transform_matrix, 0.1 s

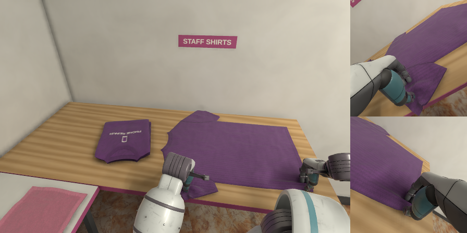R 568 53 821, 2 0 -100, 98 18 2, 18, tips 21 38 153, 30 76 155, 6 76 155. L 398 533 822, 2 1 -100, -99 -17 -3, 31, tips 21 -31 153, 30 -83 154, 6 -81 154. Base. Camera -213 353 1573, 79 30 -54, 34 -94 -2
right matrix: -0.176 0.984 0.017 0.568 0.984 0.176 -0.001 0.053 -0.004 0.017 -1.000 0.821; gripper: 0.018; thumb: 0.021 0.038 0.153; index: 0.030 0.076 0.155; middle: 0.006 0.076 0.155
left matrix: 0.170 -0.985 0.025 0.398 -0.985 -0.170 0.007 0.533 -0.002 -0.025 -1.000 0.822; gripper: 0.031; thumb: 0.021 -0.031 0.153; index: 0.030 -0.083 0.154; middle: 0.006 -0.081 0.154
base: 0.000 0.000 0.000

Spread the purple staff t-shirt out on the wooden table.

right matrix: -0.176 0.984 0.019 0.572 0.984 0.176 -0.001 0.053 -0.004 0.018 -1.000 0.819; gripper: 0.009; thumb: 0.021 0.043 0.153; index: 0.030 0.070 0.155; middle: 0.006 0.071 0.155
left matrix: 0.171 -0.985 0.031 0.403 -0.985 -0.170 0.008 0.534 -0.002 -0.031 -1.000 0.819; gripper: 0.022; thumb: 0.022 -0.036 0.153; index: 0.030 -0.079 0.154; middle: 0.006 -0.076 0.154
